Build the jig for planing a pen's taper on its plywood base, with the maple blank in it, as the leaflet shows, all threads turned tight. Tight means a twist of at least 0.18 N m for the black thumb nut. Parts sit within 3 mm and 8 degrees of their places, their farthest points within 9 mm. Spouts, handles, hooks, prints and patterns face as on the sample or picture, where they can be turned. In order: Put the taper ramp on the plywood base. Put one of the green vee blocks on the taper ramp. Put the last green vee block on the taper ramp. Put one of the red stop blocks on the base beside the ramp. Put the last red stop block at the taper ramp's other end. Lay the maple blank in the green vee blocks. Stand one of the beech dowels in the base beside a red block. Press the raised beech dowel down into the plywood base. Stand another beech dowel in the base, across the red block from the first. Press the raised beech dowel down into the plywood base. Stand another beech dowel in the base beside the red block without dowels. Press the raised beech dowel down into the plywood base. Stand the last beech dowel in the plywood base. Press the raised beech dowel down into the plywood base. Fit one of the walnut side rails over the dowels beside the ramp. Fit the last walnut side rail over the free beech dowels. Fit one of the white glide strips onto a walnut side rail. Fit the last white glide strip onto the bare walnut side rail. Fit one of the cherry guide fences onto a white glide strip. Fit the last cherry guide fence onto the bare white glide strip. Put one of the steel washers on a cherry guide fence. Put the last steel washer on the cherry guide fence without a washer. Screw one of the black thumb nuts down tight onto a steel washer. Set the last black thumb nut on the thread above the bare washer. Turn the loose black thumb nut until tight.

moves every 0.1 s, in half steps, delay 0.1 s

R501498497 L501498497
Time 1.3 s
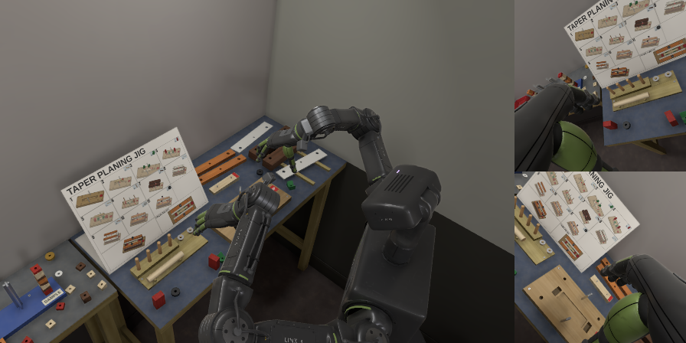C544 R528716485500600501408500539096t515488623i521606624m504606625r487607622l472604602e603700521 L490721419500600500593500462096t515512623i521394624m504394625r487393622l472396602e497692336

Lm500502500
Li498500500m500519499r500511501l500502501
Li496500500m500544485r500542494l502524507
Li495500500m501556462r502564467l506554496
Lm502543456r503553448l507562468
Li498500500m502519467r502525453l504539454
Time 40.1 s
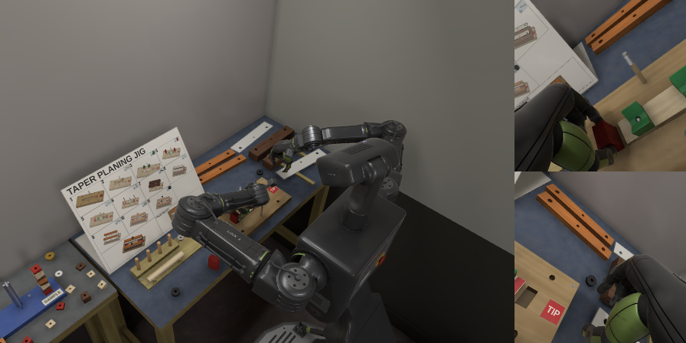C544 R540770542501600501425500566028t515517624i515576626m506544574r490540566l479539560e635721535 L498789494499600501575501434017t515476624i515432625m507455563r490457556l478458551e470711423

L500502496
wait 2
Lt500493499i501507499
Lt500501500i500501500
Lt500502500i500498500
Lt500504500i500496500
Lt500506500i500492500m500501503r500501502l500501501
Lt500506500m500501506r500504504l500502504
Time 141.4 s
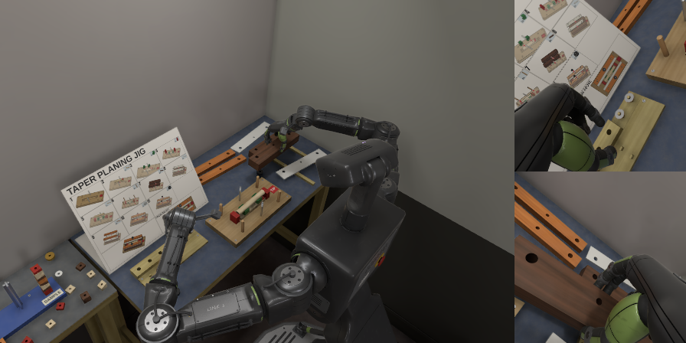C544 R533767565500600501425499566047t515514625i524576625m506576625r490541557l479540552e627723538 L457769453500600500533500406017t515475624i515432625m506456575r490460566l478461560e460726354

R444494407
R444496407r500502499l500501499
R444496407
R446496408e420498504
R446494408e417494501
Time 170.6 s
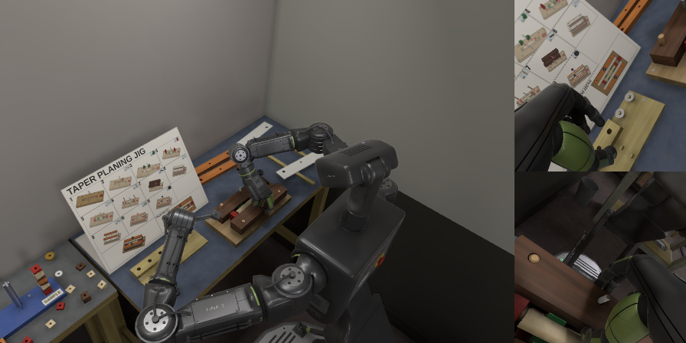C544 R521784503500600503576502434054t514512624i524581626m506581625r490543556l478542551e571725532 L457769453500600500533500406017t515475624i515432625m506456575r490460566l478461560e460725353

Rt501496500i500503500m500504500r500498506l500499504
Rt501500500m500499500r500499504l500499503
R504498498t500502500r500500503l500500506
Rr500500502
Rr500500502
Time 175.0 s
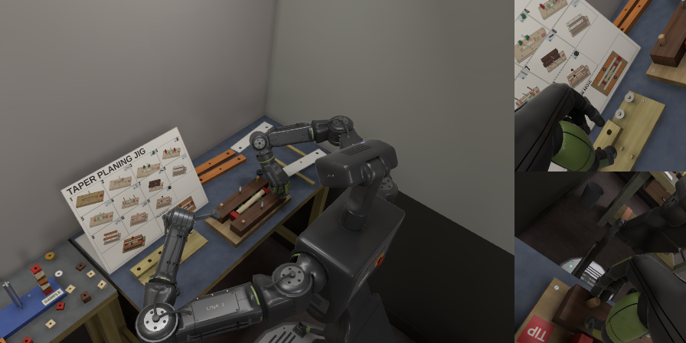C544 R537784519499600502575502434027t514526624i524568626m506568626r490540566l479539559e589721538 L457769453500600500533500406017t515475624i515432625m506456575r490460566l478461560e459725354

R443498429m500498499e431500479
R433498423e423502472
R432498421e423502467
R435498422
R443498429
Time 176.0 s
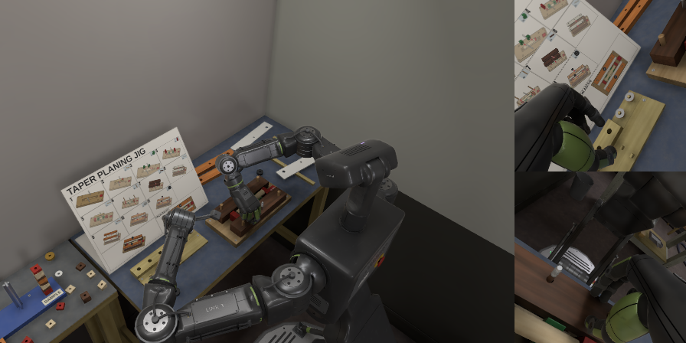C544 R510786488499600502575502434024t515527624i524566626m506566625r490540566l479539559e559724524 L457769453500600500533500406017t515475624i515432625m506456575r490460566l478461560e459725354

R505522502
R504522503i500501500
R502522504
Rt501501500
Ri500502501m500501501
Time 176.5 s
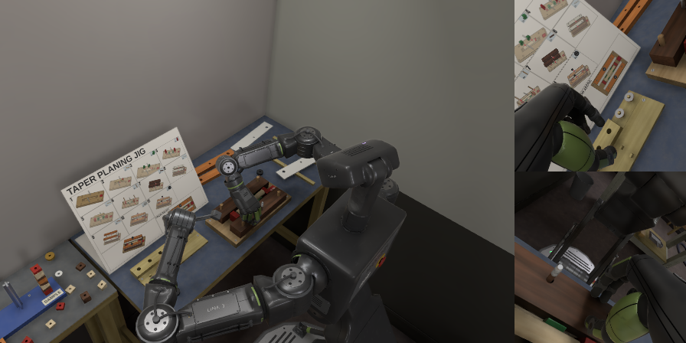C544 R510786488499600502576502434024t515527624i524566625m506566625r490540566l479539559e559724524 L457769452500600500533500406017t515475624i515432625m506456575r490460566l478461560e459724354

R504518503i500502501
R504496503t500494501i500508501m500506501
R504472503t500483501i500518501m500517501
R506454504501504502500t500476500i500523500m500523500
R511450508501510502500i500518499m500519499
R525462530500532500500i500510499e544478528 Le500498500
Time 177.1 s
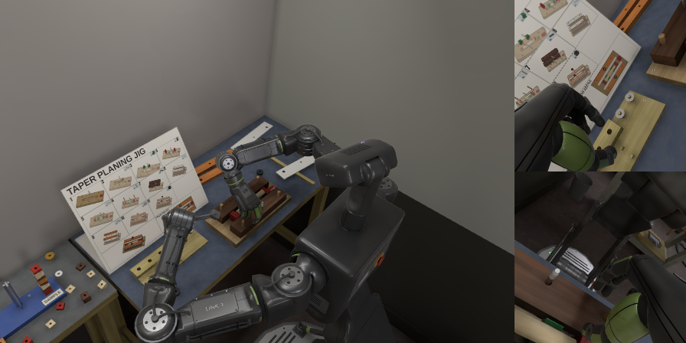C544 R511780489498600502574503433061t515510625i524585626m506585626r490540566l479539559e561721526 L457770453500600500533500406017t515475624i515432625m506456575r490460566l478461560e460724353

R538476553500554500500e577482546
R545484567498566501500t500498500m500501500e599492551
R545484567498568501500e604492544
R546484567500570500500
R546482565500570500500
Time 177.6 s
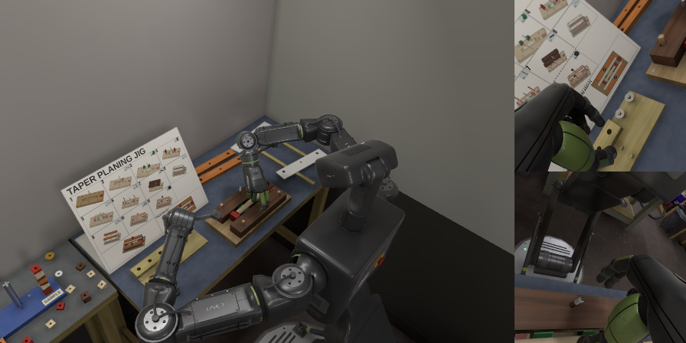C544 R521774504499600502528502404075t515502624i524591625m506591625r490540566l479539559e587717538 L457769453500600500533500405017t515475624i515432625m506456575r490460566l478461560e460724353

R546486567500570500500
R545490567500570500500
R545492567498568501500e600498502
R544496566498568501500e597492495
R544498566500570500500
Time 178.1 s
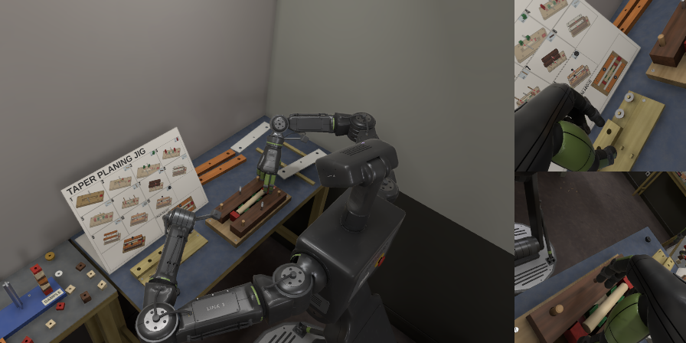C544 R533771524500600502462502408075t515502624i524591625m506591625r490540566l479539559e616717540 L457769453500600500533500406017t515475624i515432625m506456575r490460566l478461560e460724353

R544498566500570500500
R546498565500568500500
R546498565500568500500
R544500566500570500500
R544500566500570500500
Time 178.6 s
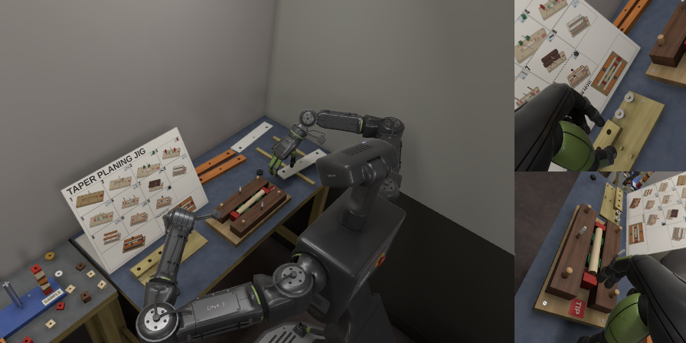C544 R545771542501600501412501452075t515502624i524591625m506591625r490540566l479539559e638719534 L457769453500600500533500406017t515475624i515432625m506456575r490460566l478461560e460724353

R544506566500568500500
R543516564502568499500
R543526564502570499500
R544532566500570500500
R544536566500570500500
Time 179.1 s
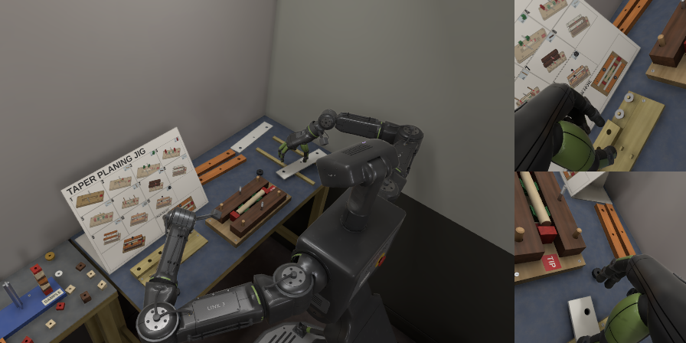C544 R556775559501600501401501510075t515502624i524591625m506591625r490540566l479539559e649720528 L457769453500600500533500406017t515475624i515432625m506456575r490460566l478461560e459724354

R543538564501570502500
R541538560502568499500
R540534557502562499500
R528530542502546499500
R518526525500528500500
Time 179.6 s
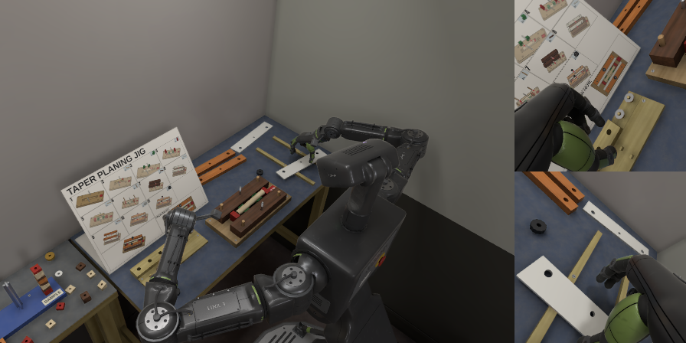C544 R569786578501600501429500571075t515502624i524591625m506591625r490540566l479539559e652722526 L457769453500600500533500406017t515475624i515432625m506456575r490460566l478461560e459724354

R507514510500514500500
hold
hold
hold
hold
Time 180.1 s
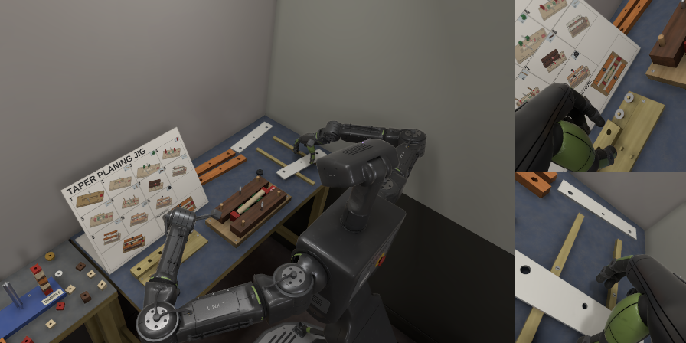C544 R570789581501600501436500577075t515502624i524591625m506591625r490540566l479539559e652722527 L457769453500600500533500406017t515475624i515432625m506456575r490460566l478461560e459724354

hold
R498496496
hold
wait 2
R499516498t500505500i500494500m500495500
R499536498
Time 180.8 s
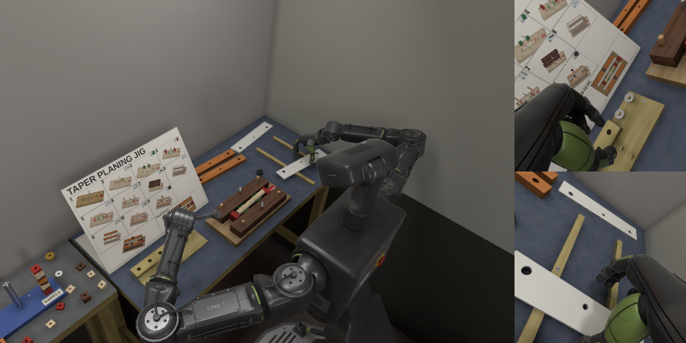C544 R570790581501600501436500577073t515503624i524591625m506591625r490540566l479539559e651723527 L457769453500600500533500406017t515475624i515432625m506456575r490460566l478461560e459724354

R501542497t500505500i500494500m500495500
R501536497t500505500i500494500m500495500
R501520497t500505500i500494500m500495500
Ri500494500m500495500
Rt500504500i500495500m500495500
